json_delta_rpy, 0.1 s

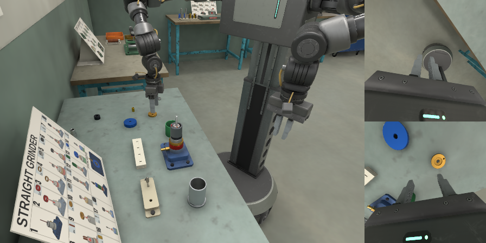R 479 -253 77, 0 0 -100, -80 -60 0, 60. L 422 297 181, 0 0 -100, -1 -100 0, 17. Base. Camera 1064 463 607, -61 -56 -55, -69 73 2

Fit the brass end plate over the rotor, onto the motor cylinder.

{"right": {"position": {"x": -5.3, "y": -11.4, "z": -8.0}, "rotation": {"roll": -0.2, "pitch": -0.1, "yaw": 3.1}}}
